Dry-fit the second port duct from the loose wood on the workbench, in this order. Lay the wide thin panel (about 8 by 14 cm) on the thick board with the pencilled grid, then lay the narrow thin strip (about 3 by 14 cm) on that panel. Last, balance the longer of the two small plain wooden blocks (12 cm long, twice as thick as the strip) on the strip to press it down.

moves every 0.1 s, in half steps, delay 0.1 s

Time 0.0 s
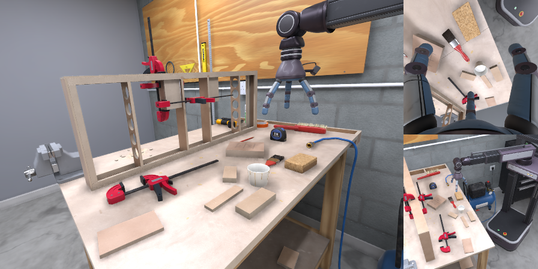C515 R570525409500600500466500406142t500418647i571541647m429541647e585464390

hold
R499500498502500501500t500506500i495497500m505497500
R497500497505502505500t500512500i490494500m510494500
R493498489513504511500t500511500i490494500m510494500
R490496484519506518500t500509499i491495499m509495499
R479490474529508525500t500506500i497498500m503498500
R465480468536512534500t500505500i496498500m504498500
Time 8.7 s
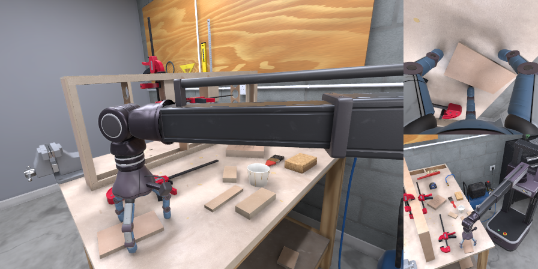C515 R459578347499600500414499449111t500436647i554532646m445532646e483517339

Ri501499501
hold
Ri502499501
Rt500501500m501499501
hold
R498500501
hold
Ri503499500m501498500
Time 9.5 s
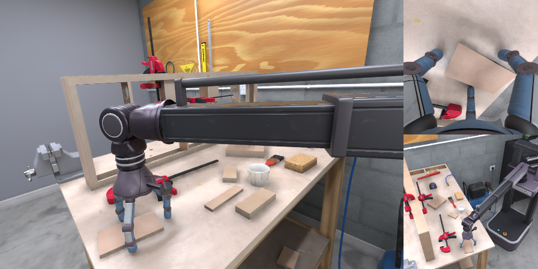C515 R459578347499600499414499449111t500436646i554532647m445532647e483517339

Ri502499500
Rm500499500
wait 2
Rt500504500i497498500m504497500
Rt500510500i492495500m508495500
Rt500511500i489494500m511494500
Rt500509500i489494500m511494500
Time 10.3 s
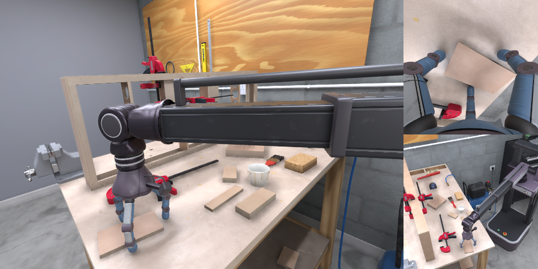C515 R459578347499600500414499449101t500443646i552530646m449529646e483516339

Rt500506500i489494500m511494500
Rt500504500i489494500m511494500
Rt500505500i493496500m506496500
Rt500496500i496498500m503499500
Rt500499500i492496500m508496500
hold
R501502502t500502500i491496500
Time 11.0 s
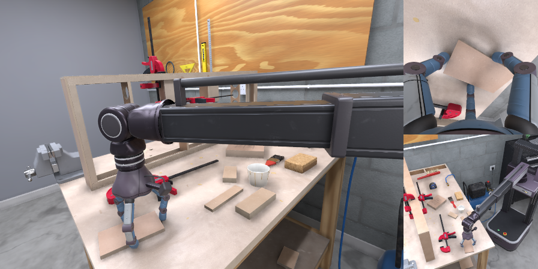C515 R459578347499600500414499449086t500448647i545525646m457524646e483516339

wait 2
R501500502
R501490502e498488501
R501472502m508496499e498472501
R500452500m508497499e498456501
R502438499e498448501
R500436500m508498499e498446501
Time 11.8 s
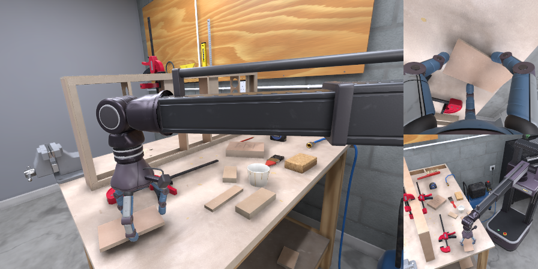C515 R459572347500600500414500449085t500448647i545524647m457523647e483512339

R500444500e498448501
R500456500e498456501
hold
hold
hold
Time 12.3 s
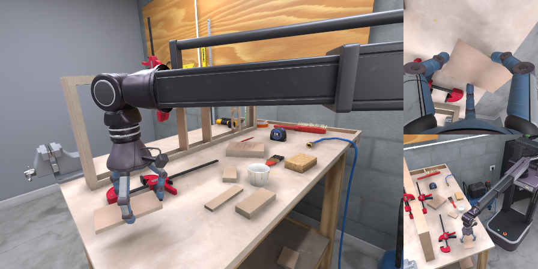C515 R459563347500600500414500449085t500448647i545524647m457523646e483501339

hold
hold
R504500501501500504500
R509498502503500510500m508499499
R520498505505502519500
R531494507509504529500
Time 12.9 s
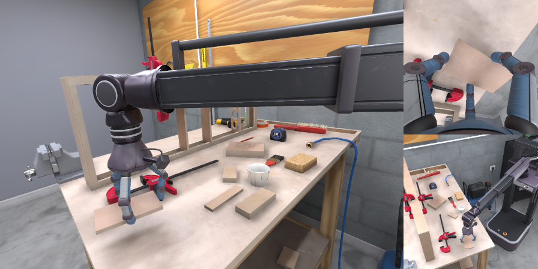C515 R460563347498600501414498449085t500448647i545524647m457523646e485501339

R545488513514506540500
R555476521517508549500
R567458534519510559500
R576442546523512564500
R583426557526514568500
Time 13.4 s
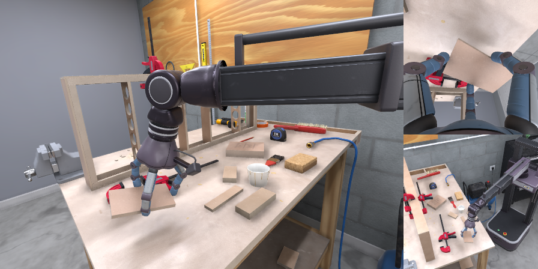C515 R469559351466593512416476452085t500448647i545524647m457523646e513502335

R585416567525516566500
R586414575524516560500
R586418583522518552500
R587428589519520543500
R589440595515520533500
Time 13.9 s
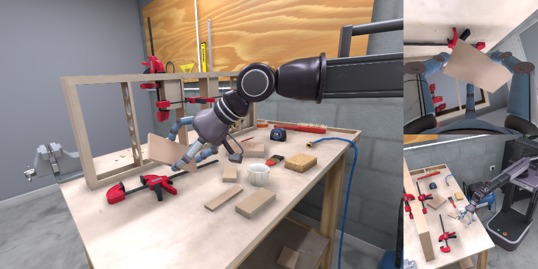C515 R487540367430563534429447454085t500448647i545524647m457523646e553501335

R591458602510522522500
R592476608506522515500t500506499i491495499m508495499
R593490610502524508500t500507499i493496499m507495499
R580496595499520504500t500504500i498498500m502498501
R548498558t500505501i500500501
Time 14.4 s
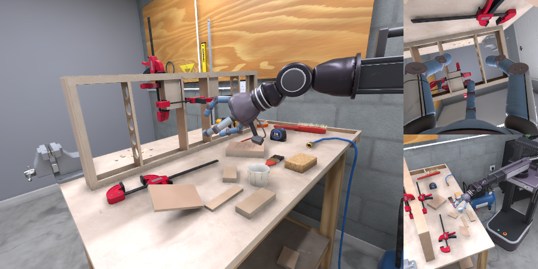C515 R508531391428547550432438461065t500453646i533519646m468519645e573502346

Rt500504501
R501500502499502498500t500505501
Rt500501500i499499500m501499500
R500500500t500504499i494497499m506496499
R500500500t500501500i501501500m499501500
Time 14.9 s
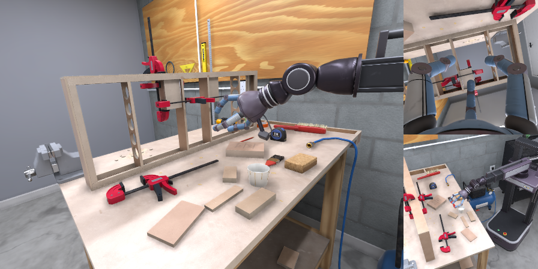C515 R515531399430547554430437465062t500459647i533519647m467519646e577501350

R499502498501498498500t500495500i507504500m492504500
R497506495501496496500t500488500i514508500m486508500
R490516486501492487500t500484500i516509500m484509500
R483530475501488479500t500483500i516509500m484509500
R474546463500482467500t500487500i512507500m488507500
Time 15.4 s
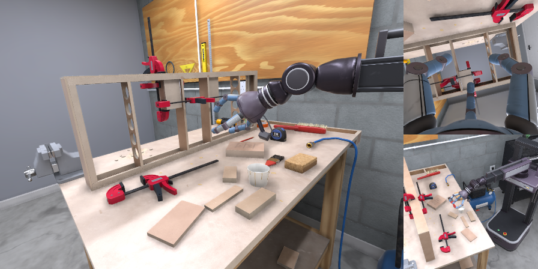C515 R514532398431549553429440464083t500450647i543525647m457525646e576501350

R463560452495476458500
R451572440491470451500
R445576432488468445500
R442574426485466444500
R441568424483464442500
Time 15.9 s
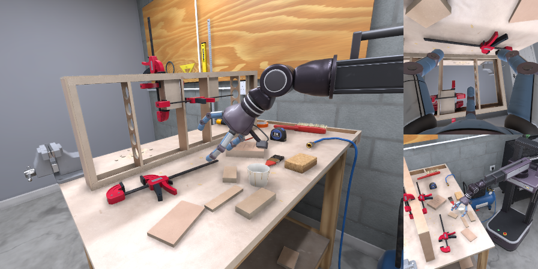C515 R506546386442572538421463451109t500437647i554531647m446531646e562501349

R441560424483464444500
R441552424482462445500
R444542426482462447500
R444530428483460449500
R450520434484462455500
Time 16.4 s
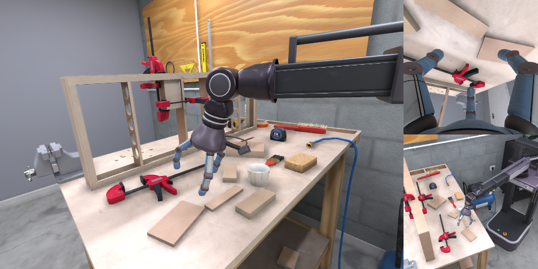C515 R493560368472595514428489431109t500437647i554532647m446531646e532501348

R457512447486466462500
R470506462489472472500
R479502474493478481500
R488500485496484491500
hold
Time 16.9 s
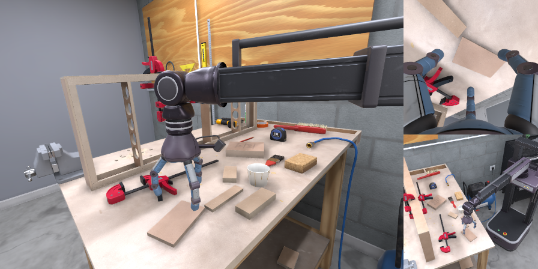C515 R485563356498600501447500415109t500437647i554532647m446531646e509501346

R498500499
R498500501500500500500
hold
hold
hold
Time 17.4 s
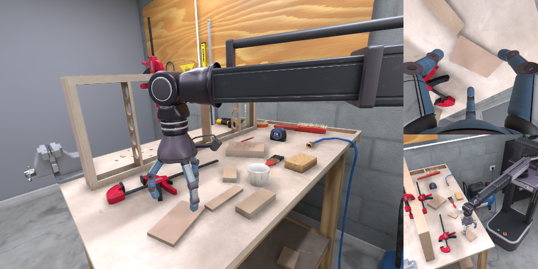C515 R484563355500600500450500414109t500437647i554532647m446531646e507501345

R500506500
R500518500e500520500
R500538500e500534500
R500552500e500548500
R500562500e500554500
R500560500e500554500
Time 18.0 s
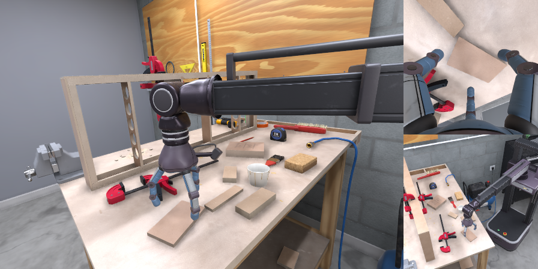C515 R484570355500600500450500414109t500437647i554532647m446531646e507507345

R501552502e500552500
R501534502e500534500
hold
R500500500
hold
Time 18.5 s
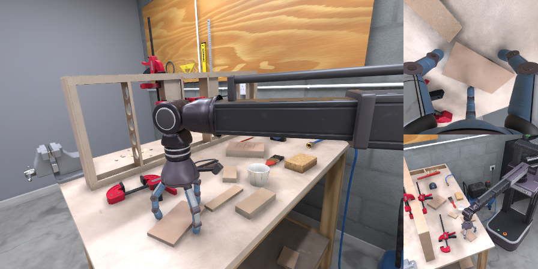C515 R484578355500600500450500414110t500437647i554532646m445532646e507516346

hold
hold
hold
R500502500
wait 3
Rt500505500i497498501m504498501
Rt500511500i492495501m508495501
Rt500514500i489493500m512493500
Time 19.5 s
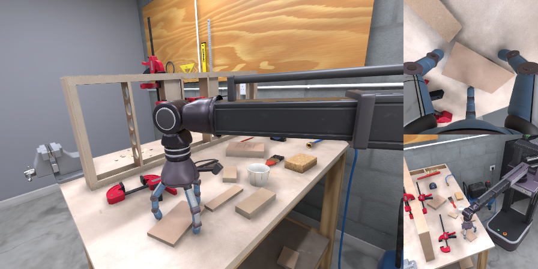C515 R484578355500600499450499414110t500438647i554532646m445532646e507516346

Rt500510500
Ri489494500m511494500
Rt500505500i489494501m511494501
Rt500505500i489494501m511494501
Rt500494500i489494500m511494500
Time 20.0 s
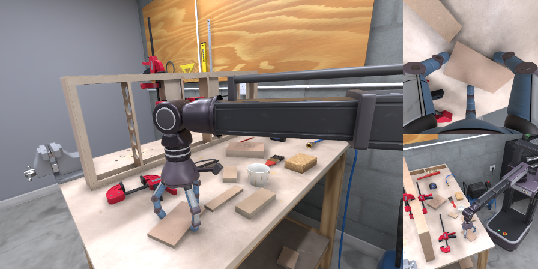C515 R484578355500600500450500414089t500448647i546527646m454526646e507516345

Rt500501500i498499500m502500500
Rt500505500i494497500m506498500
Rt500508500i492496500m509497500
Rm509496500
Rt500506500i491495500m509495500
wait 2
R499498502
R499484502e499482498
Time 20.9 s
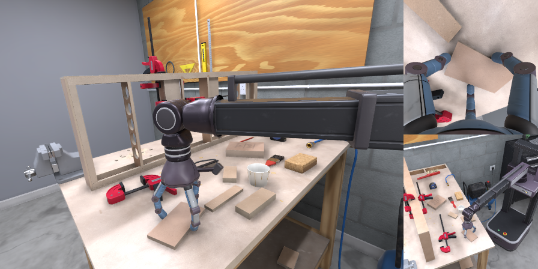C515 R484578355500600500450499414085t500451647i545526646m456525646e507516346

R499466502e499464498
R502446499e499452498
R502438499t500505499i491496499m510496499e499446498
R500438500e500446500
R500446500e498448501
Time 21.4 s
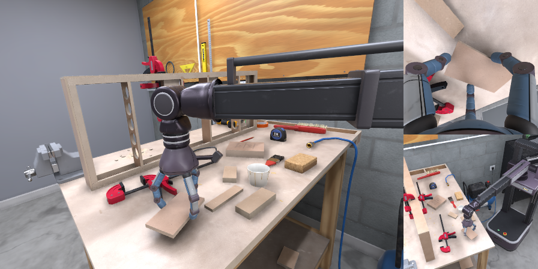C515 R484569355500600500450500414083t500451647i544525647m456525647e507509345

R500462500e498462501
hold
hold
hold
R500500500
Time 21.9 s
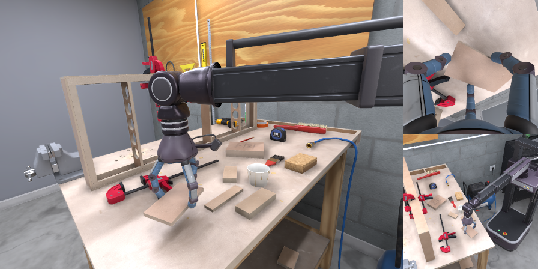C515 R484563355500600500450500414083t500451646i544525647m456525647e507501345

Ri490497499
hold
R502500499500502500500
R507500496500506500500
R513500495500514500500
R519500495500522500500
R528500513500532500500
R537500546500538500500
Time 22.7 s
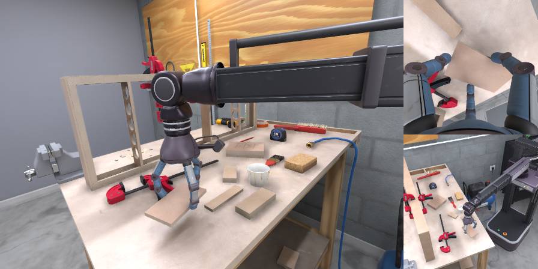C515 R486563354500600500443500418083t500451646i544525647m456525647e509502345

R546500583500542500500
R551500611500544500500
R559500623500542500500
R562500627500540500500
R566500626500538500500
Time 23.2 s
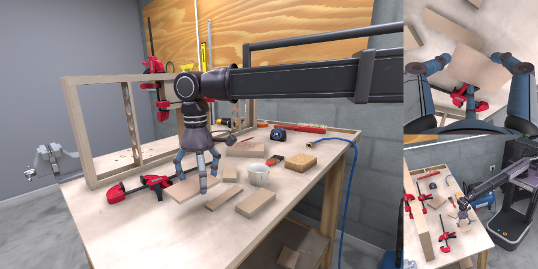C515 R496563373500600500420500440083t500451646i544525647m456525647e518502361

R568500625500536500500
R570500625500536500500
R573500624500536500500
R577500621502536499500
R578500618502534499500
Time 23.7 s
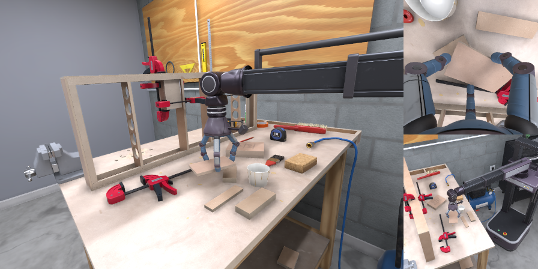C515 R512563401500600500406500466083t500451646i544525647m456525647e532502386

R580500618502534499500
R584500615500534500500
R585500614500536500500t500504500i490498499m510497499
R589500611500536500500
R586500608500536500500
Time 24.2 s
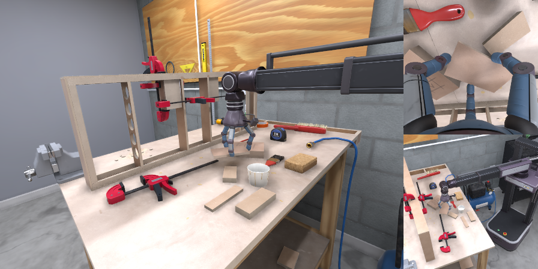C515 R531563428500600500400500494083t500451646i544525647m456525647e548502410

R582500603499536498500
R570500593499534498500
R556500580502530499500
R537500565502526499500
R520500546502522499500
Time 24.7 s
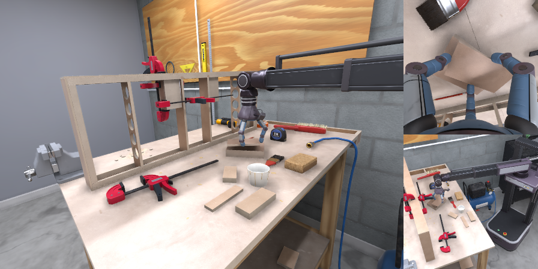C515 R549563451500600499402500521084t500451647i543526647m456525647e563502431

R508500531500516500500
R502500516
hold
hold
hold
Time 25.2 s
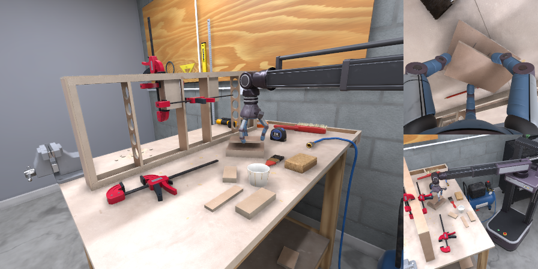C515 R551563458500600500405500532084t500451647i543526647m456525647e565502438

R498504501
R498516501e498518499
R498530501e498532499
R499538498e499538498
R500530500e499532498
hold
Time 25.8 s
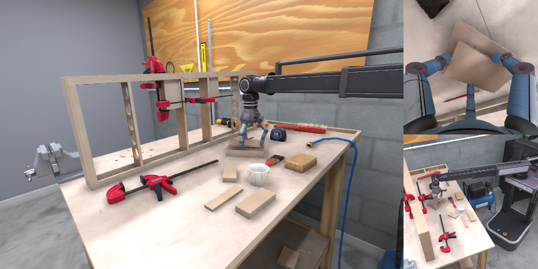C515 R551568458500600500405500532084t500451647i543526647m456525647e565506438

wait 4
Rt500502500i495498500m506499500
Rt500501500i499500500m501500500
Rt500499500i501500500m499500500
Rt500498500i501501500m499501500
Rt500497500i502501500m498501500
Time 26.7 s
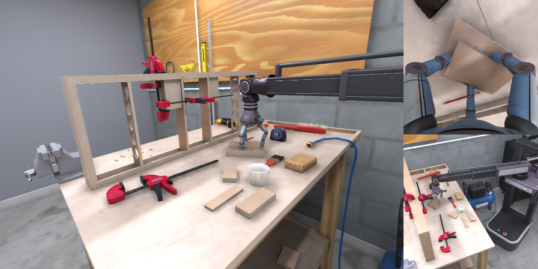C515 R551569458500600500405500532086t500450647i545526647m455526647e565508438

Rt500497500i502502500m498501500
Rt500492500i506504500m494504500
Rt500491500i507504500m494504500
hold
hold
hold
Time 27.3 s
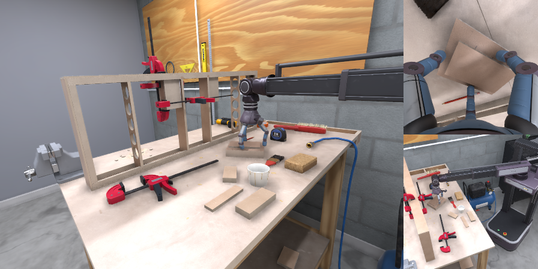C515 R551569458500600500405500532103t500440647i552530647m448530647e565508438

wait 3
R500496500
R500484500e499486498
R500470500e499470498
R500460500e499462498
R500466500e499466498
